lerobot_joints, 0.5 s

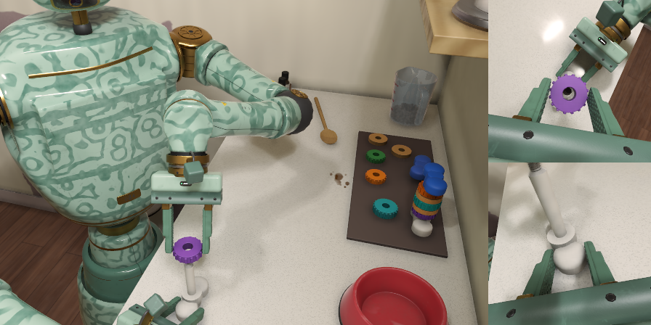R joints 70 23 -71 54 -80 100 -127, 517 -51 18, -39 82 -42, 90 43 0, 39. L joints 85 17 -69 107 97 -109 -99, 498 -26 149, 39 -30 -87, -60 -80 1, 50. Torso joints 321. Base. Camera 953 -243 667, -66 48 -58, 59 81 0
{"right_j1.pos": 70.4, "right_j2.pos": 22.6, "right_j3.pos": -71.2, "right_j4.pos": 54.0, "right_j5.pos": -79.6, "right_j6.pos": 99.9, "right_j7.pos": -127.2, "right_grip.pos": 36, "left_j1.pos": 85.2, "left_j2.pos": 17.0, "left_j3.pos": -68.5, "left_j4.pos": 106.6, "left_j5.pos": 96.7, "left_j6.pos": -108.8, "left_j7.pos": -99.4, "left_grip.pos": 45, "t1.pos": 321.2, "forward.pos": 0.0, "left.pos": 0.0, "turn_left.pos": 0.0}

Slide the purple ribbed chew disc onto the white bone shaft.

{"right_j1.pos": 70.4, "right_j2.pos": 22.6, "right_j3.pos": -71.2, "right_j4.pos": 53.9, "right_j5.pos": -79.6, "right_j6.pos": 99.9, "right_j7.pos": -127.2, "right_grip.pos": 0, "left_j1.pos": 79.5, "left_j2.pos": 17.3, "left_j3.pos": -70.1, "left_j4.pos": 106.6, "left_j5.pos": 88.8, "left_j6.pos": -104.9, "left_j7.pos": -102.3, "left_grip.pos": 41, "t1.pos": 321.2, "forward.pos": 0.0, "left.pos": -0.1, "turn_left.pos": 0.0}
